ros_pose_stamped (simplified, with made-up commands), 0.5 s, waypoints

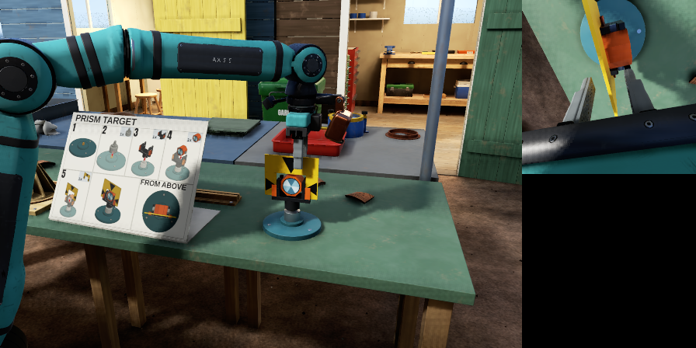R 458 -595 184, 0 0 -100, 100 -10 0, 40. Base. Camera -471 -686 484, 92 19 -34, 19 -98 -1
pose: {position: {x: 0.4577, y: -0.5949, z: 0.1835}, orientation: {x: -0.740, y: -0.672, z: 0.000, w: 0.002}}
gripper: {position: 0.0398}
base: {forward: 0.0000, left: 0.0000, turn_left: 0.000}

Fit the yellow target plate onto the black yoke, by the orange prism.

pose: {position: {x: 0.4579, y: -0.5947, z: 0.2772}, orientation: {x: -0.740, y: -0.672, z: 0.000, w: 0.001}}
base: {forward: 0.0000, left: 0.0002, turn_left: 0.000}
